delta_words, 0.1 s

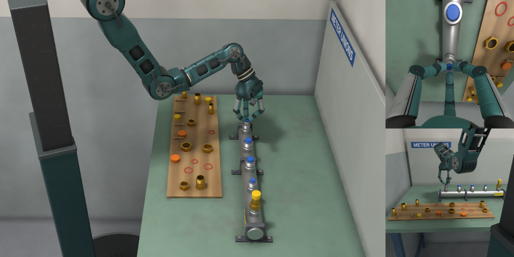R 190 1006 1424, 0 100 0, -88 0 47, 14, tips 0 -16 151, 12 7 152, -13 8 152. Base. Camera 1960, 0 60 80, 100 0 0

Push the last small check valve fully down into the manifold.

R right 1 up 7 tipaway 0 open 3t500499500i502501500m498501500 B500500500
